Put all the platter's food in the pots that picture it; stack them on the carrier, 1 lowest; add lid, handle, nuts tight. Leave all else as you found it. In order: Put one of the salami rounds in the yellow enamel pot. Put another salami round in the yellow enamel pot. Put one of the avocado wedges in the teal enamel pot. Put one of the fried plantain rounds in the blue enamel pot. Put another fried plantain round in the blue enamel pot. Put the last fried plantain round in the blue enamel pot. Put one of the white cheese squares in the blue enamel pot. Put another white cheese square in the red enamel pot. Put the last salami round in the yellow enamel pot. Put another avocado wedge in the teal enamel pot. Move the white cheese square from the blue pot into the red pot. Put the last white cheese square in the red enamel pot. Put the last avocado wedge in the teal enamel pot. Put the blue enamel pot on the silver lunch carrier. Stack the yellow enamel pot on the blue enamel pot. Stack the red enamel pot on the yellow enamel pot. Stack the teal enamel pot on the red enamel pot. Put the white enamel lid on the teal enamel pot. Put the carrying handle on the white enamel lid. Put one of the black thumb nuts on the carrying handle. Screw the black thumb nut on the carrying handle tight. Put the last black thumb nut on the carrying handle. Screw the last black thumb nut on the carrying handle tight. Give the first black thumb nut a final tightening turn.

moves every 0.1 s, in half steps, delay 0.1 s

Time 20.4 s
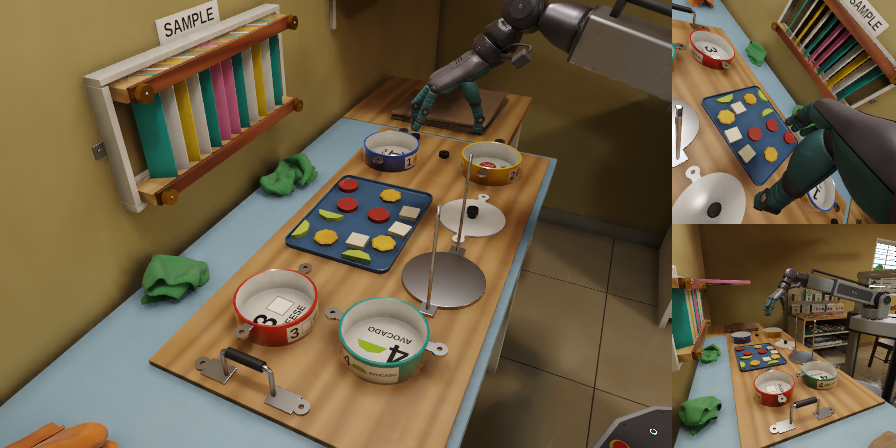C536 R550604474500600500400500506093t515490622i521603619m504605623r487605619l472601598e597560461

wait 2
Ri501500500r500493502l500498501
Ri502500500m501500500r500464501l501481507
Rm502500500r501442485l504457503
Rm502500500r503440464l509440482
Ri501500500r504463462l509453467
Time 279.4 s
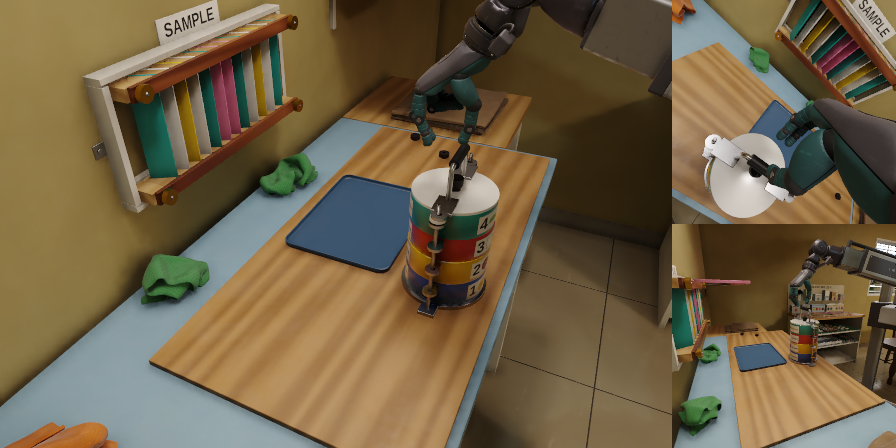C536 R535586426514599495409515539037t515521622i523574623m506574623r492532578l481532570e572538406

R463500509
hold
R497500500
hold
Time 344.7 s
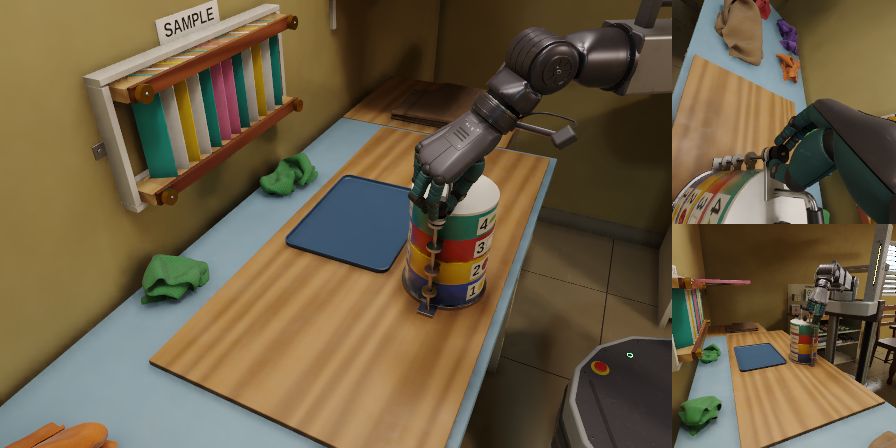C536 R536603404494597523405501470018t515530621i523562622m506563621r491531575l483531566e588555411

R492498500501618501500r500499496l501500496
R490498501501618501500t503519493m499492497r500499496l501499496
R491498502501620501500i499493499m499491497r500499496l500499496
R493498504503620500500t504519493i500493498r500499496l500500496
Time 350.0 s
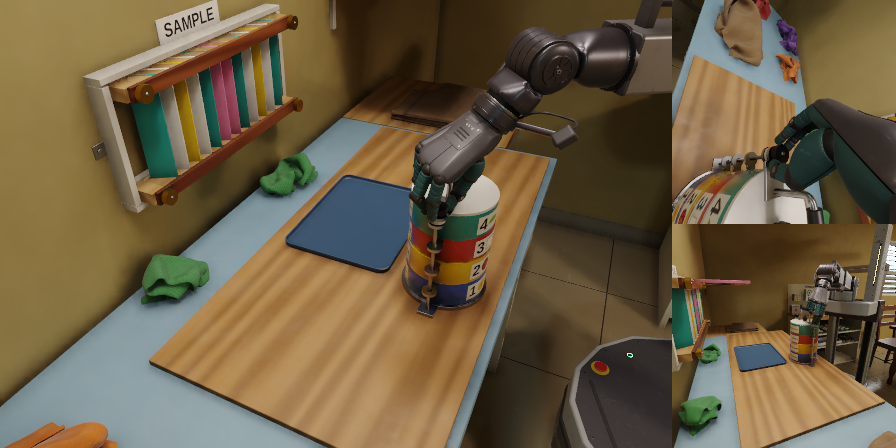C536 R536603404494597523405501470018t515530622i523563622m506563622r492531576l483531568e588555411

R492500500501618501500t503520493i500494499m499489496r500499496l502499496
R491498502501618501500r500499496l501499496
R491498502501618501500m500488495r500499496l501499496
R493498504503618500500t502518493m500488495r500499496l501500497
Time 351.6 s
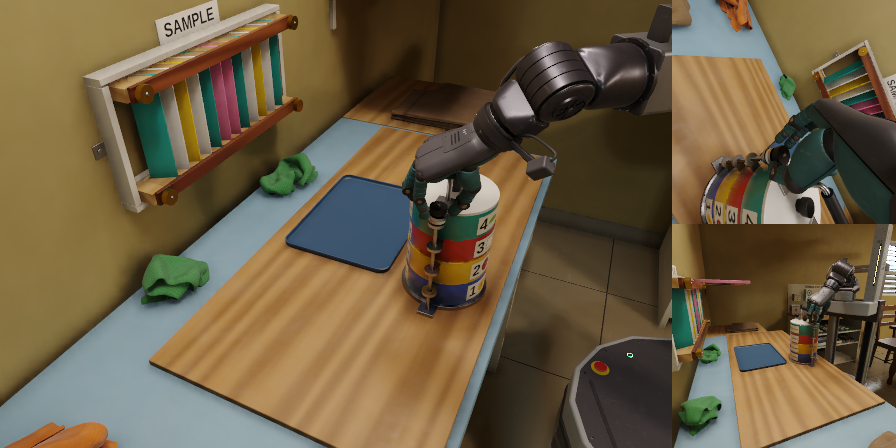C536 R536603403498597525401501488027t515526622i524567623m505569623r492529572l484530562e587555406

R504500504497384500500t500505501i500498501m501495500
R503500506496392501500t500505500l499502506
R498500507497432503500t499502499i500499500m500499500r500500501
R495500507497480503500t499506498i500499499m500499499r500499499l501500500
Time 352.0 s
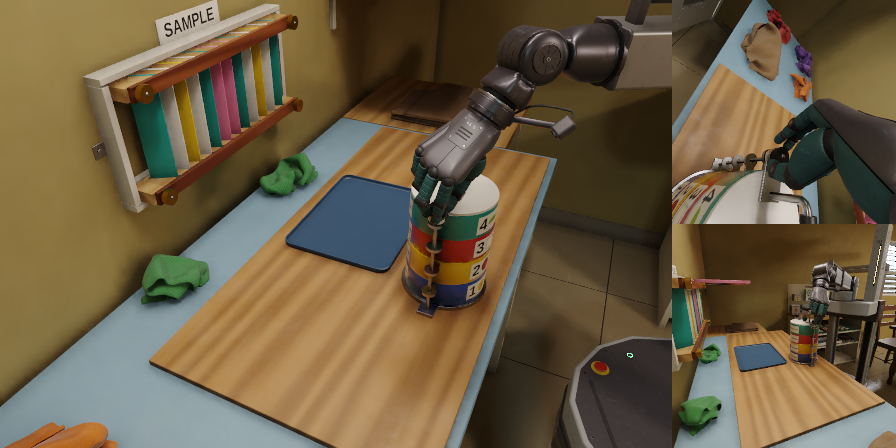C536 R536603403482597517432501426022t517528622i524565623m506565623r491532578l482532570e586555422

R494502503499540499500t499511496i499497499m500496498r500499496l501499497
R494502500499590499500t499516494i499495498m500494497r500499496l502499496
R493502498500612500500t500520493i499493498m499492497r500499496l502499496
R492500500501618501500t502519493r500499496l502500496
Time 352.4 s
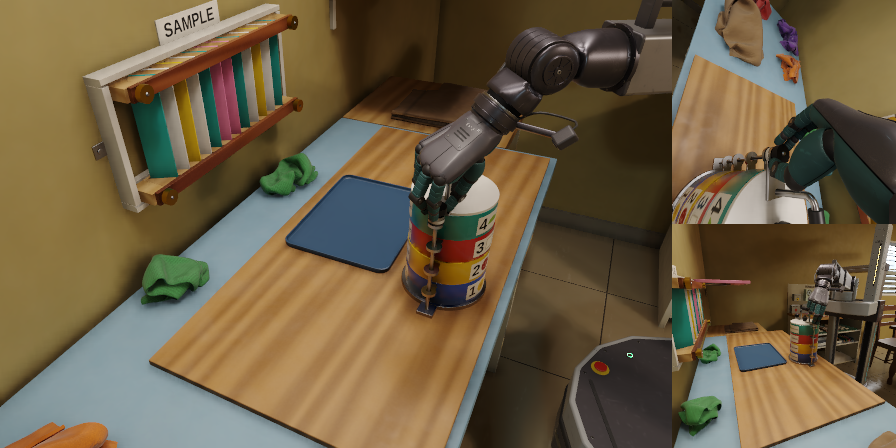C536 R536604404494597523405501469017t516531621i523562622m506564622r491531575l483531566e588555411

R490498501501620501500m499491497r500499496l501499496
R491498502501618501500t502518493m500490496r500499496l501499496
R493498504501618501500i499494498r500499496l500499496
R494498505503618500500m500489496r500499496
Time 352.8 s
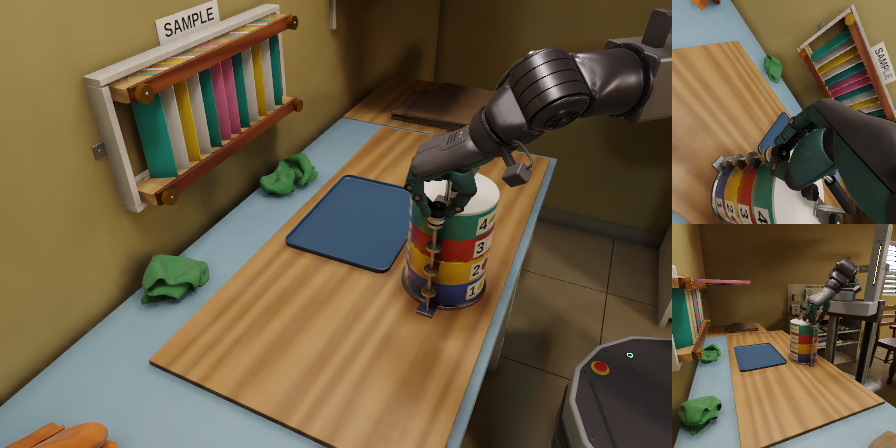C536 R536603404513597519415501553016t516532621i523562622m506565622r492529571l484530561e578555392

R497498505501618499500r500499496
R497498505501610499500r500499496l501501498
R498498504501570499500
Rt501516494i499492498r500500496l500501499
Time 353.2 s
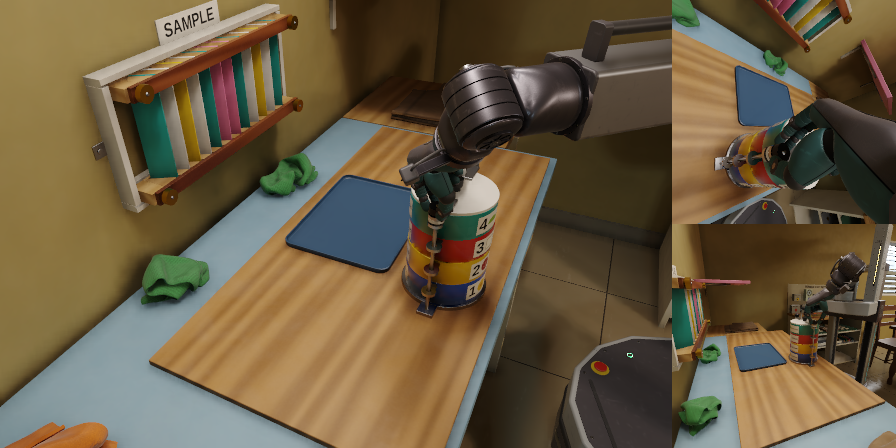C536 R535603404523597506471500596016t517533621i523563622m506565623r492528567l484530557e559555385

R501498501501506499500
hold
hold
R501498501499498499500t501512496i499494499m500490496
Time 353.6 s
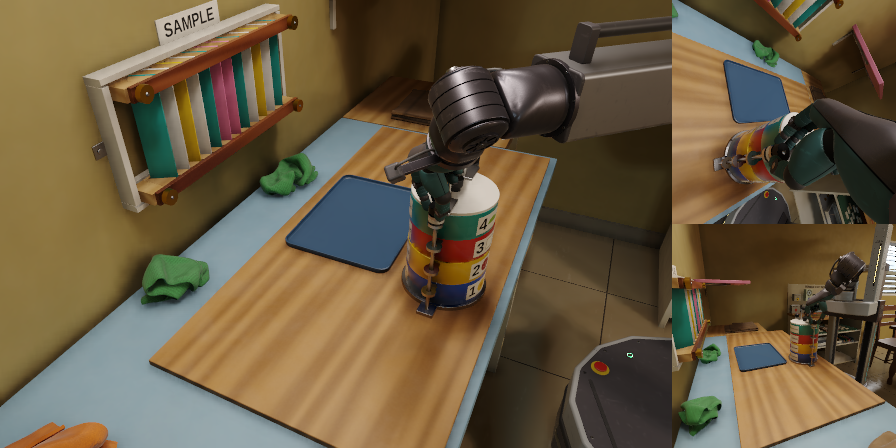C536 R535603404523597507474500596016t517533621i524563622m506565623r492528565l483531557e558555385

R501498501499490499500t500504499i500498500m500497499r500500499
R501498499499452499500t500499500i500500499m500501500r500500501l501500500
R503498497499410499500i500501500r500500501l501500500
R504498499499390501500t500499500m500501500r500500499l500500501
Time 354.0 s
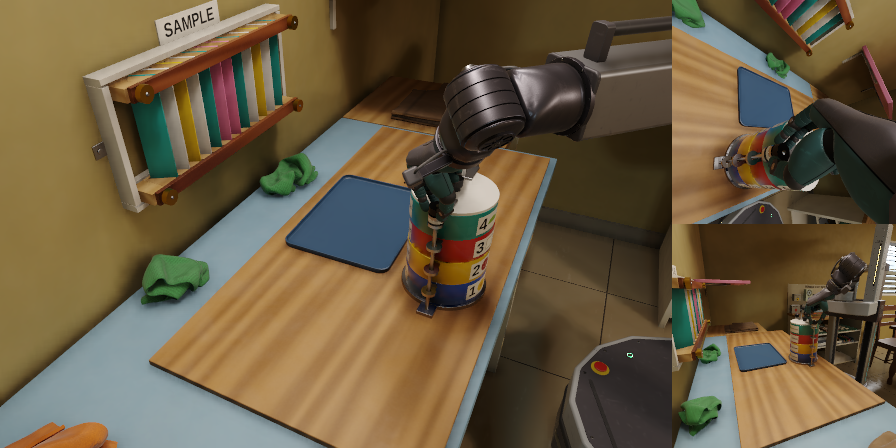C536 R535603404521597514442501582019t518532621i524565622m506567623r492528566l484531556e567555386

R503498500499384501500i500501500r500500499l499500500
R503500500499384501500t499498500i500501500m500502500
R504500502499384501500
R505500503499384501500t498499499i500499500m500501500l501500500
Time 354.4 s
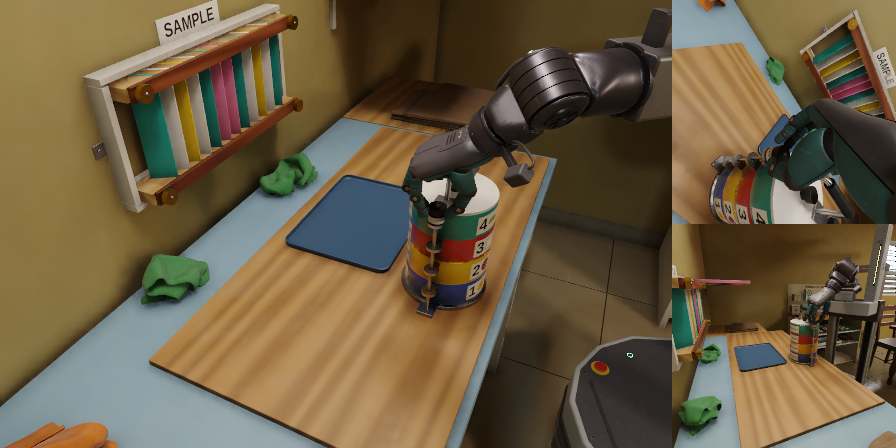C536 R536603403506597524402501520022t518530621i524566622m506568623r492528566l482531556e582555396

R504498504497384503500t497498501i500502501m500498500r499503512l500502514
R504500507496386501500t497498501i500499501m500495500
R501500507496392501500i500500501m500499500
R498498504497430503500t500507498i499497499m500497499r500501501l500500503
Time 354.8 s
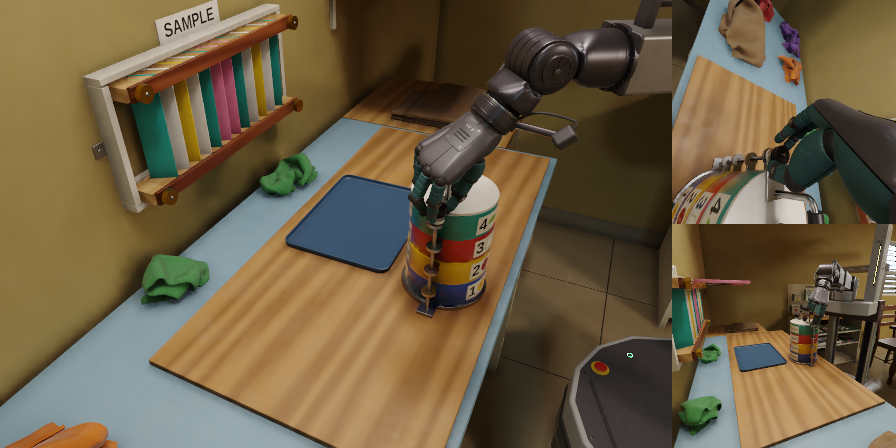C536 R536603403485597519426501433024t516527622i524566623m506566623r491531578l482532569e586555421

R497500503499480501500t500515496i499493499m500494498r500499496l501499498
R497502503499542499500t500523492i499490497m500490496l501499496
R494502500499590499500t500522492r500499496l501499496
R493502498500612500500i499493498m499492497r500499496l501499496
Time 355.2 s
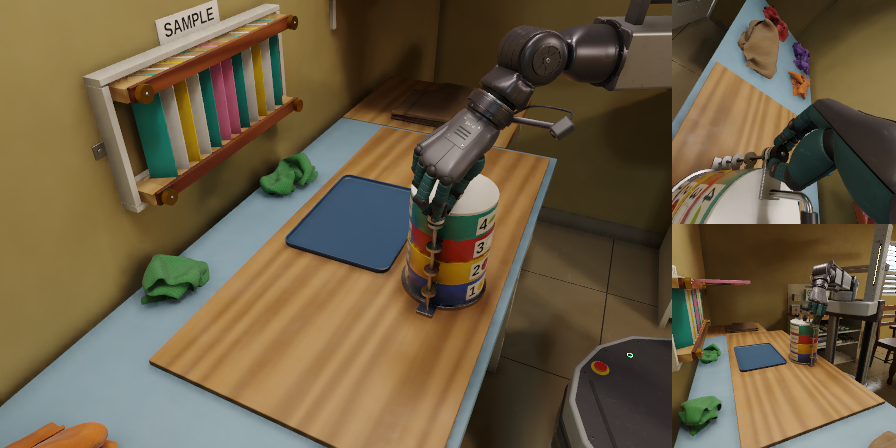C536 R536603404489597521413501450017t515530621i523561622m507563622r491530575l483531565e588555416

R492500500501618501500t503519493r500499496l501500496
R491500502501618501500t504519493m499490496r500499496l501500496
R491500502501618501500t503518494r500499496l501500496
R493500504501618501500t503516495i499494499m500491497r500499496
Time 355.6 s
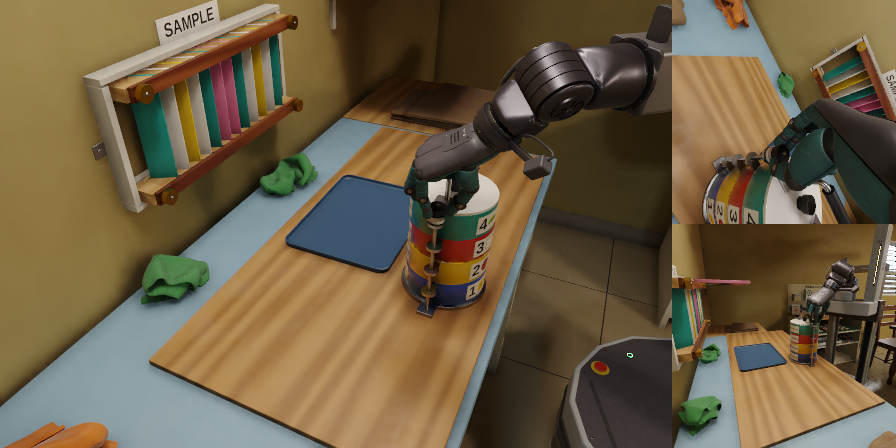C536 R536603404509597522406501534016t516531621i523562622m506564622r491529570l484531560e582555396

R494500505503618500500t502515495m500492497r500499496l500500498
R495500507501618499500t502513496i499495498m500494498r500500496l500500498
R497500505501610499500t501510497i499496499m500495498r500500496
R498500504501570499500t501507498i500498499m500496499
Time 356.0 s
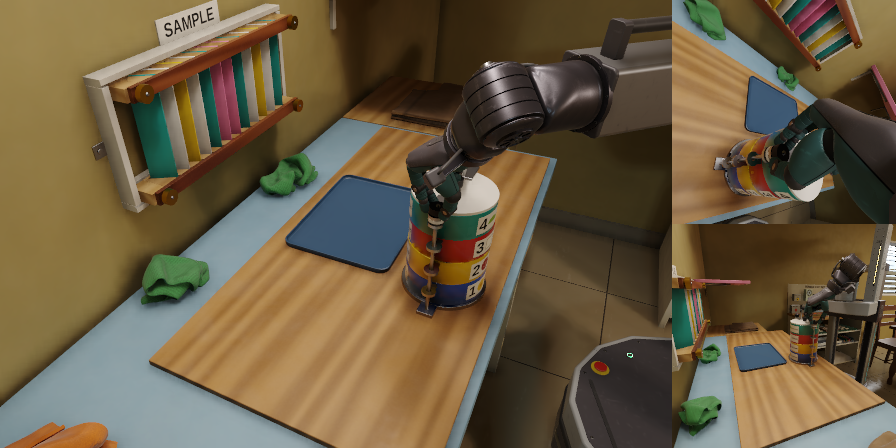C536 R535603404521597508462500593017t516532621i523563623m506565622r492528566l483531557e561555385

Rt501506498i500496499m500494498r500500497
R501498501500506497500
Rt502507498i499495499m500492497
Rt502509498i499494499
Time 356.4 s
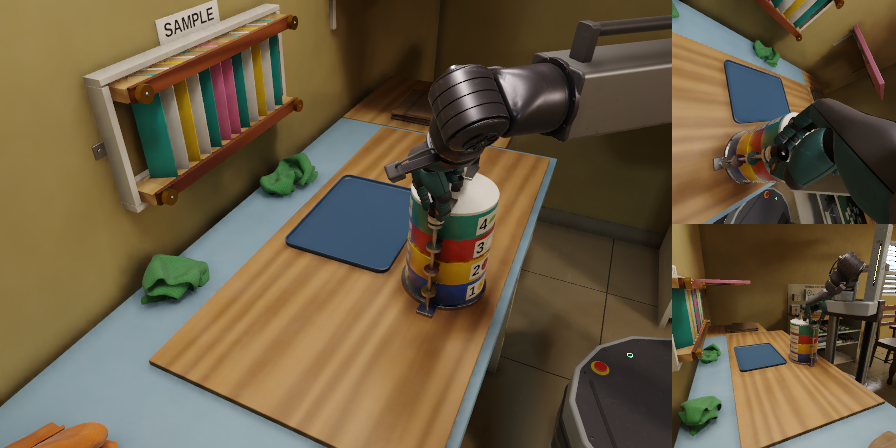C536 R535603404523597506474500596018t517532621i524564623m506565623r492528565l483531556e558555385

Rt501507498i499495499m500493498
Rt500502499i500499499m500498499r500500499
Rt500499500i500501500m500501500r500500501l500500501
R500500500500498500500r499500500l500500501
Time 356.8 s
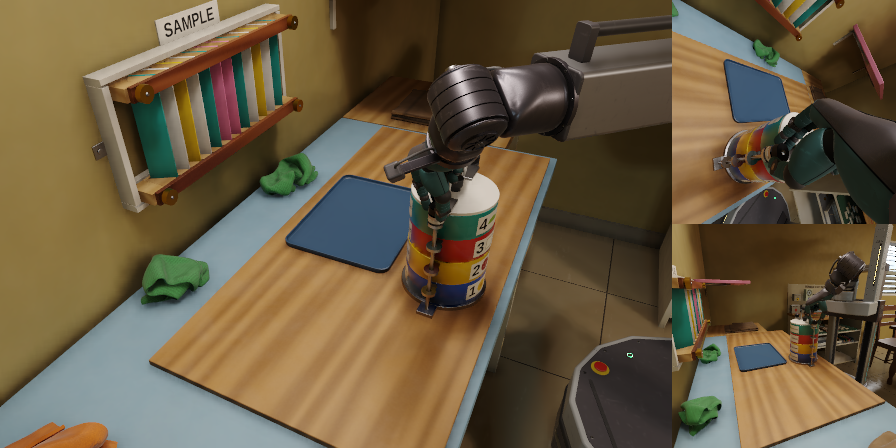C536 R535603404524597506474500596019t517531622i524565623m507566623r492528565l483531556e557555385

R501500501500490500500t500499500i500501500m500501500r500500499l501500500
R501500501500452500500t500498500r500500499l500500499
R503500500499410499500t500497500i500502500m500502500
R504500499499390501500i500502500m500503500
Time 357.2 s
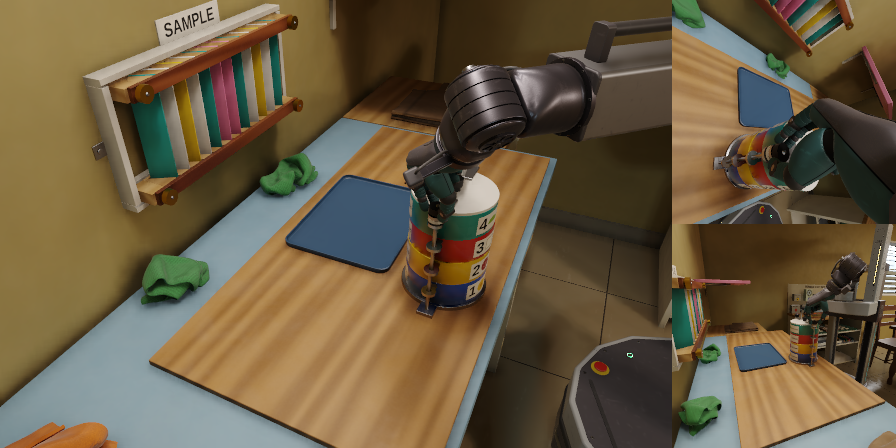C536 R535603404521597514442501582023t517529622i524566623m507568623r492528565l483531556e567555386

R504500499499384501500l500500501
R503500500499384501500t499498500i500501500m499500500r500500503l500501504
R504498502499386501500i500501500m500499500r500500505l500499507
R504498502499384501500i500501500r500502508l500500507
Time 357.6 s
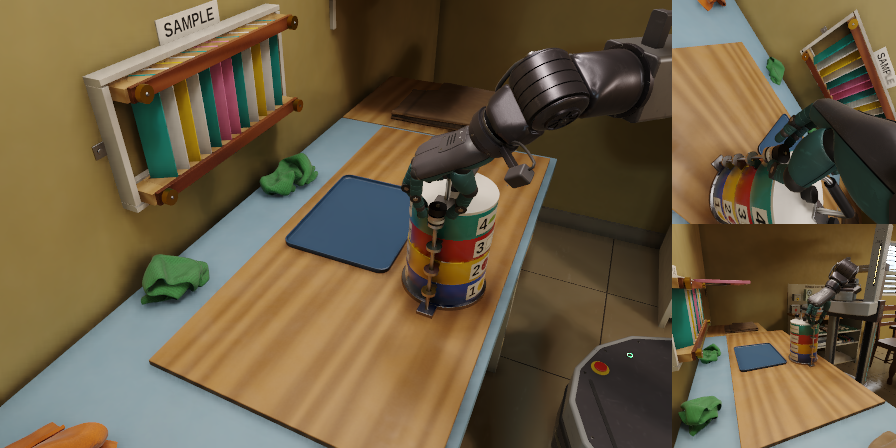C536 R536604404504597525400502510027t516527622i524568623m506570623r492528568l483531559e585555401

R504498504497384503500t499501500i500499500m500499500r499503510l499502512
R503500506496386501500t499504500i500496500m500495500
R503500506496394501500
R500500506497430503500t499499500i500496500m500495500
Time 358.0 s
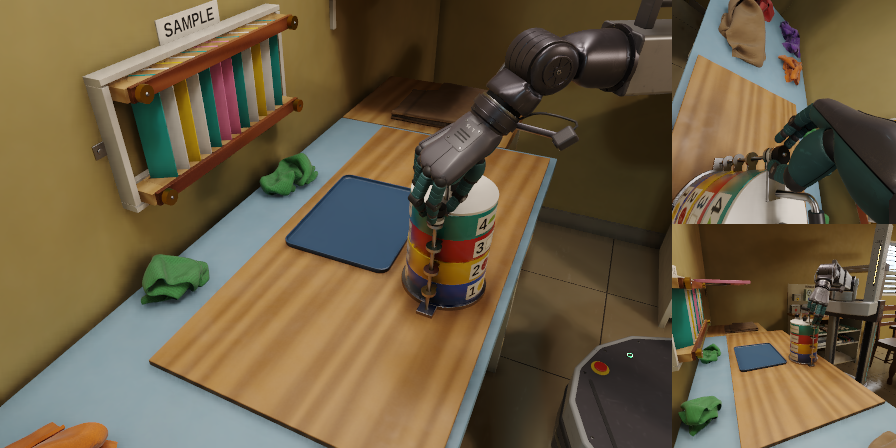C536 R537603403485597519426501433022t517528622i524565623m506566623r491531579l482532570e587555420

Rt499508498i499498500m500497499r500500498l501500500
R496502504497494500500t500519493i498493498m499493496r501499496l501499497
R496502504499502499500t502529488i498488496m499488494l501499496
R496502501499526499500t501527488r500499496l502499496
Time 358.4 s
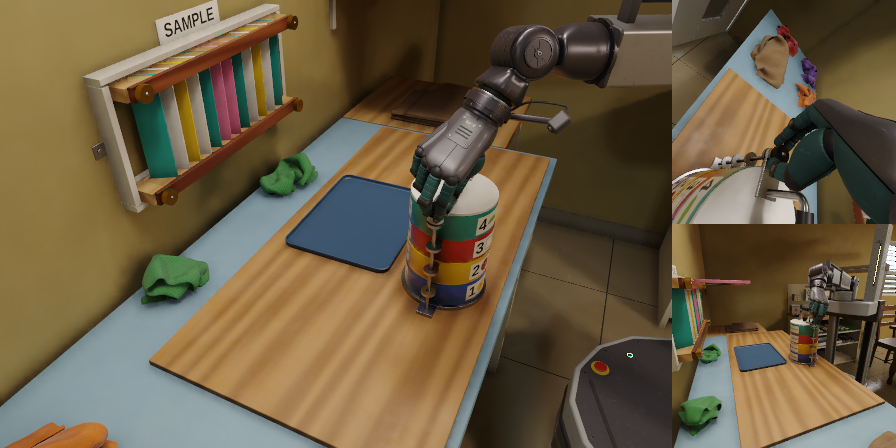C536 R536603404482597516434500425016t517531621i523561622m506564622r492531576l482532567e585555424

R494500500500552500500t501527488i499489497m500486494r500499496l502500496
R492500500499564501500t501527488r500499496l501500496
R493500501499566501500m499486494r500499496l501499496
R493500501500566500500t501524490i498492498m498487495r500499496l500499496
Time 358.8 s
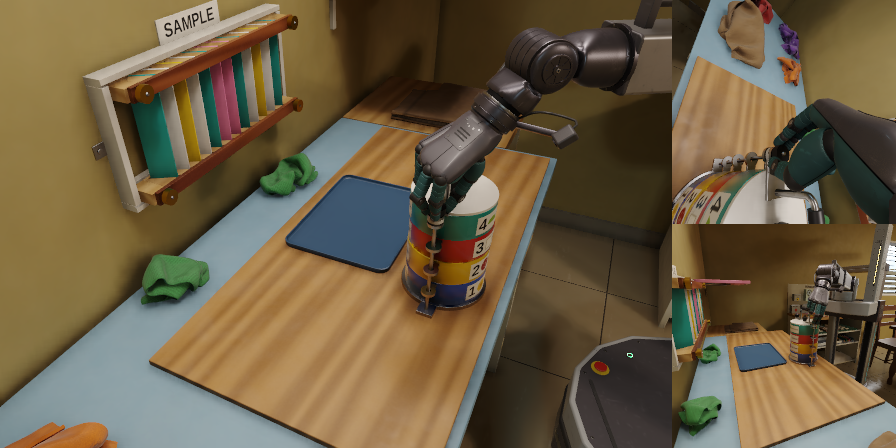C536 R536603404490597521409500459015t517532621i524560622m507564622r492529572l484531562e589555414

R493500501501562501500t500521492i498493498m499490496r500499496l500499496
R494500503501540501500t500518493i499494498r500499496
Rt499516495i500495499m500492497r500499496l500501498
Rt499514495i500496499r500500496
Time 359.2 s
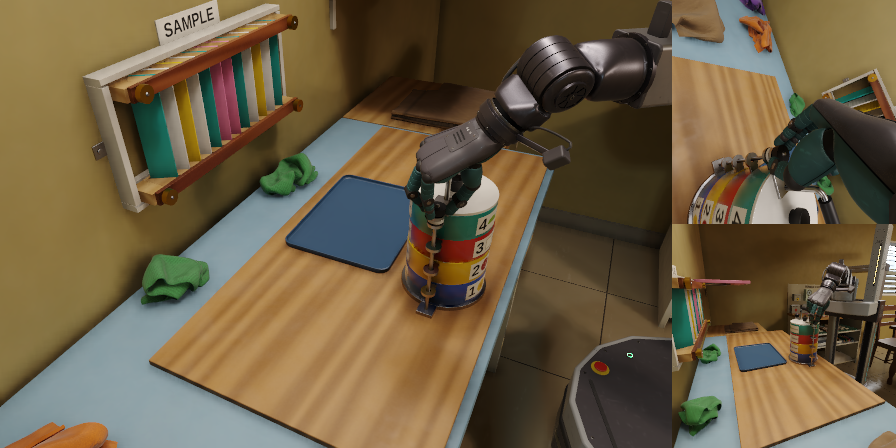C536 R536603404497597524401500487016t517531621i523561622m506564622r492528567l483530558e588555407

Ri499497499m500493497
R498500504500506500500t499513496r500500497
R500502506500528500500r500500497
R498502507500550500500t500516495i499495499m499491497
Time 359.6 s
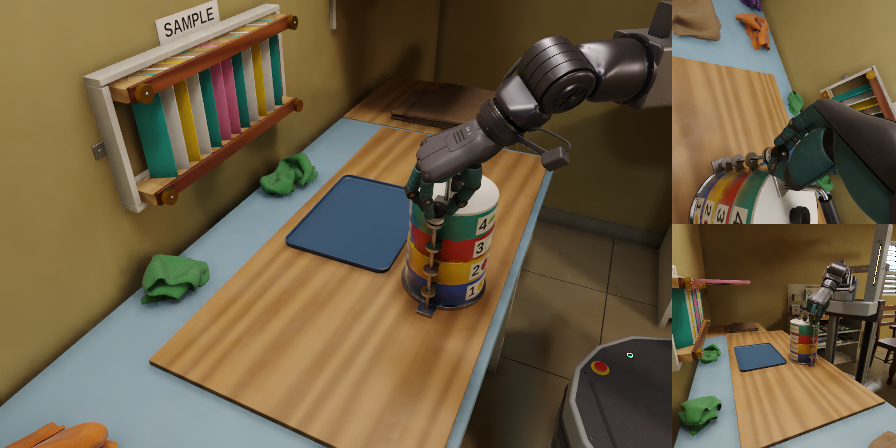C536 R536603404499597524400500496017t517532621i523562622m507565622r492528565l483531557e588555405

R497502508500562500500t500516494i499493498m499489496r500501498
R497502508501566499500i499492498
R498502507501566499500t498515495
R498502507501562499500
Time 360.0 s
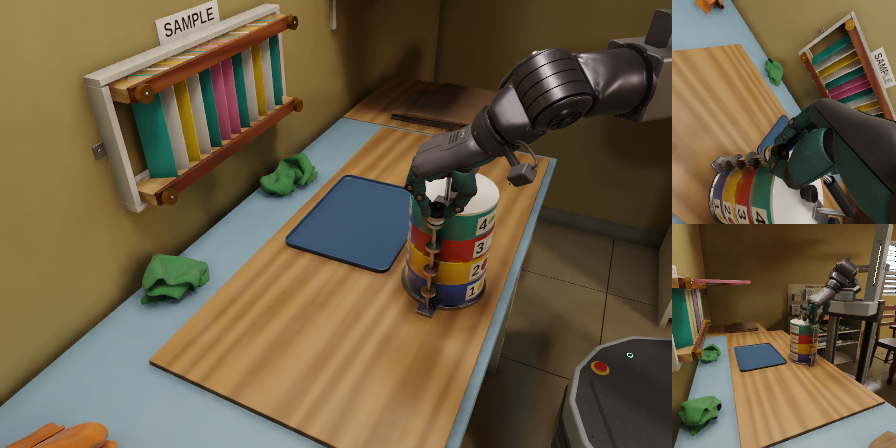C536 R536603404510597522409500542016t518533621i523562622m506565622r492529564l483531557e581555394

R500502506501540499500
hold
hold
R501502507499526499500t497513495i499494498m500491496
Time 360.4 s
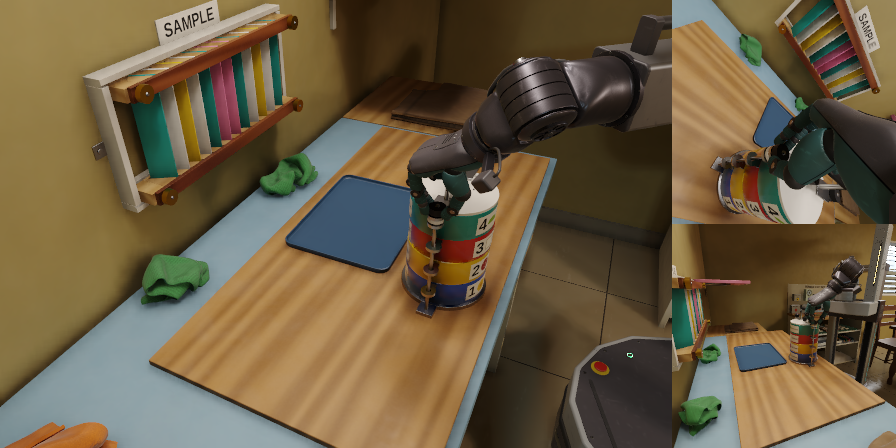C536 R535603404513597520418499557016t518532621i523562622m506564622r492529564l483531557e577555391

R500502508499552499500
R500502508500562497500
R501502510500562497500t498516494i499493498m499490496
R502502509500562497500t498519493i499491498m499488496
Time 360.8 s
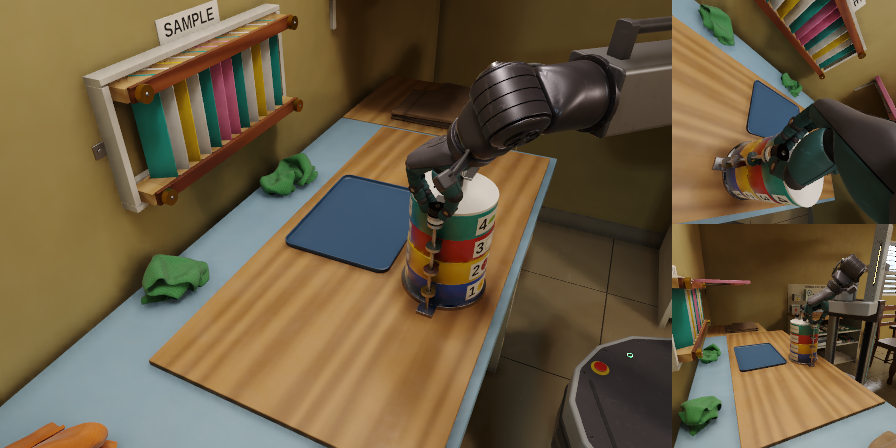C536 R535603404520597512448500585016t518532621i523562622m506564622r492529564l483531557e566555386

R502502509501558499500t499521491m499488495
R504502507501538499500i498491497
Rt498520492i498492498
Rt498519493m500490496
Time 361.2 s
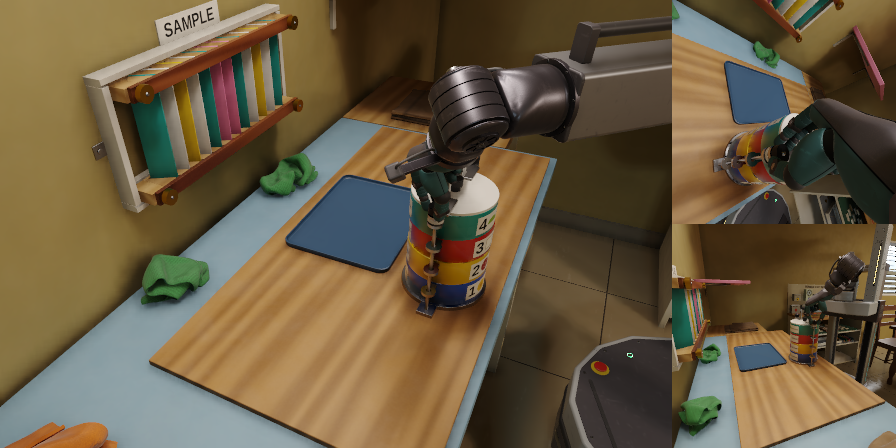C536 R535603405523597507474499597016t518532621i523561622m506564622r492529564l483531557e558555385

hold
Rt498514495i499494498m500492497
R504502504t499505498i500498499m500497499r500500499l501500500
R504502504499498499500t500500499i500501500m499500500r500499500l501500500
Rt500499500m499501500r499500500l499500500
R505502503499490499500i500501500m500501500r500501500l499500500
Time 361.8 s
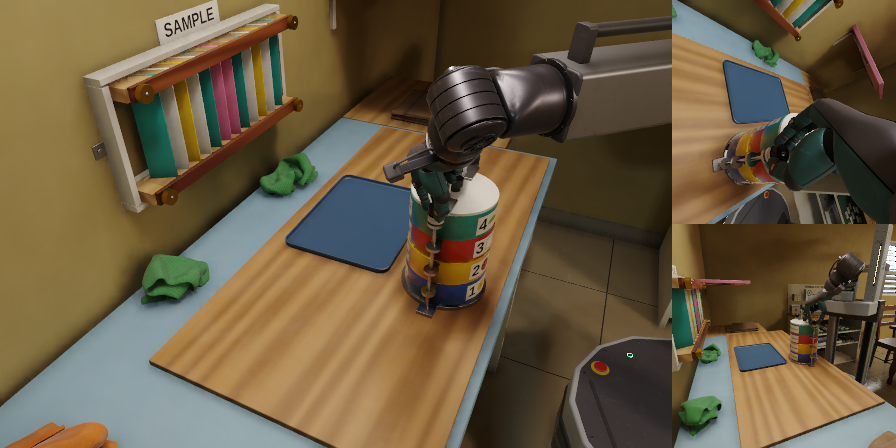C536 R535603405523597507474500596019t519530621i523562622m506564622r492528565l483531556e558555385

R504502502499450499500t499500500i500501500m500502500r500501500
R504500499499408499500t499498500i500503500m500503500l501500500
R504500499499388499500i500503500
R504500499499384501500t498499500
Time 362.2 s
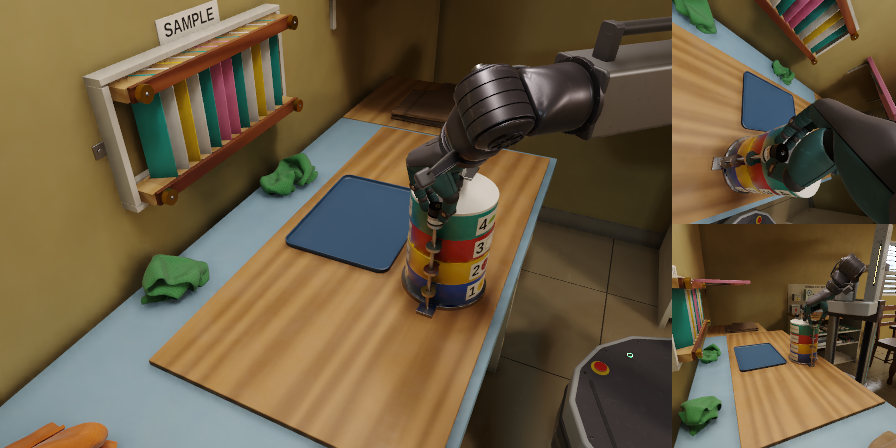C536 R536604405520597514443500582022t519528621i523565622m506566622r492529565l482531556e567555387

R506500500499384501500t499500500
R506500500499382501500t499499500i500501500r500500503l500500505
R504500502497382500500t499499500i500502500m501501500l500500506
R505498503496384501500t498501501i500502501m501500501r499502512l499501514
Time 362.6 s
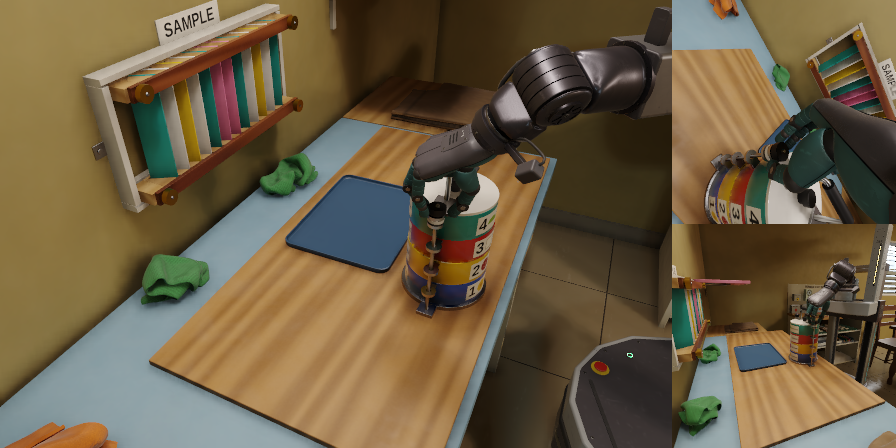C536 R536604404501597525400502499026t517527621i523567622m506568622r492529567l483531559e587555407

R504498504497384503500t498504501i500499501m501496501
R501500504497390503500i500497500
R497502505497430503500t498501500m500499500l500501502
R494504505497472503500t498507498i500496499m500496498r500500499l501500499
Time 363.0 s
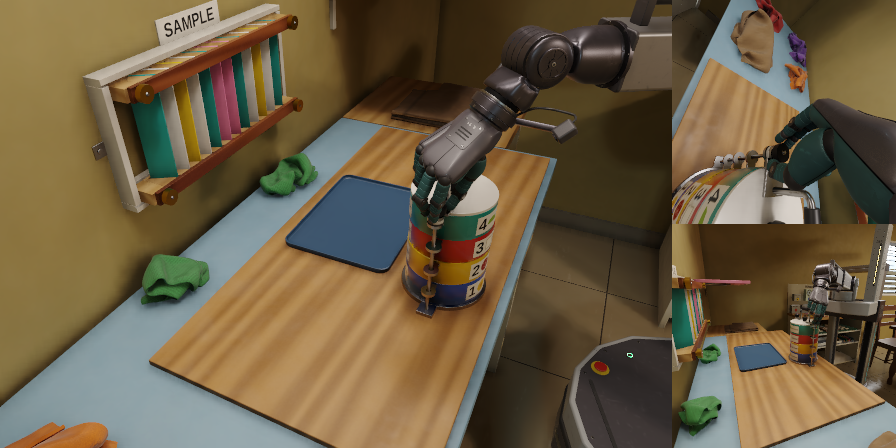C536 R537603404484597518430501428022t517529622i523566623m507566624r491531578l482532570e585555423

Rt500514495i499493499m499493497r500499496l501500497
R497504503497502500500t501522491i499489497m499489495l502499496
R497502503497526500500t502525489i498487496m499487494r500499496l502499496
R496502501499550501500i498486496m500487494r500499496l502500496
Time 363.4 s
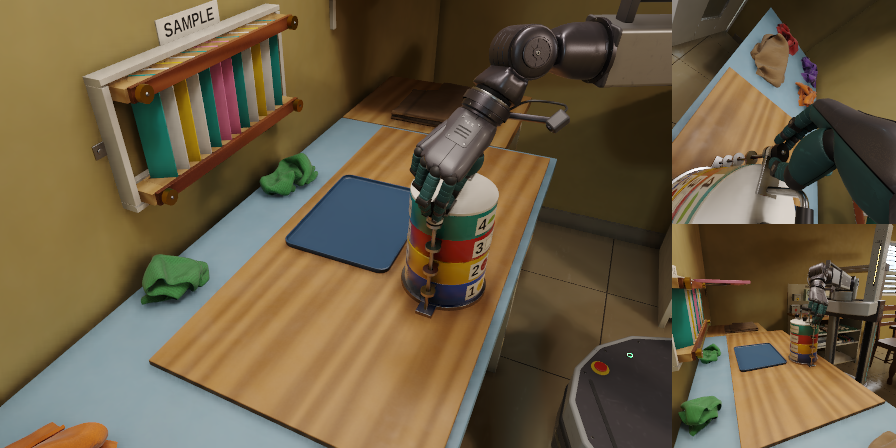C536 R536603404483597516432501427018t516531621i524564623m506565622r492531575l483531567e586555423

R496502501501562501500t503524490r500499496l501500496
R494502503501564501500t504525490r500499496l501499496
R493502504501566501500t504523491i498487497m499486495r500499496l501499496
R494502505500562500500t505522491i498489497m499488495r500499496
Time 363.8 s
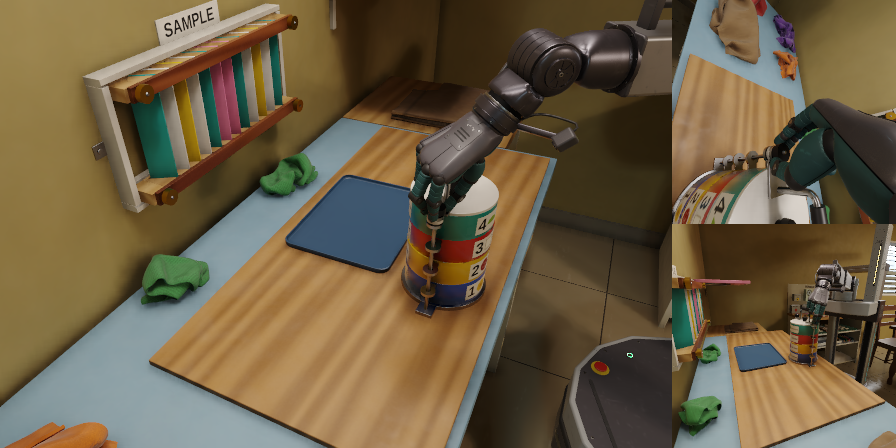C536 R536604404492597522407500464017t515532621i523563622m507565622r492529571l484530561e589555411

R497502505500540500500t504520492i499490497m499489496r500499496l500500498
Rt503517494i499491498m499491497r500499496
Rt503516494i499492498r500500496l500501499
Rt503515495i498493498m499492497l500501499
